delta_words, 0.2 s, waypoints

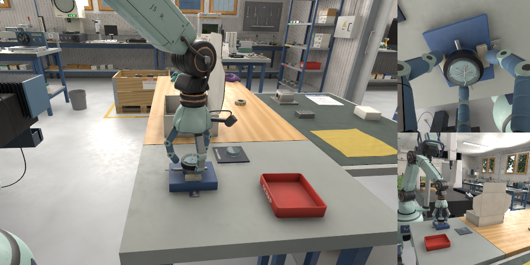R -9 314 522, 0 100 0, -63 1 -78, 68, tips 0 -41 147, 36 21 147, -36 21 146. Base. Camera 376, 1 41 91, 100 -2 0

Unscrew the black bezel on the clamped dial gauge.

R right 0 close 8t500505500i496498500m504498500 B500500500
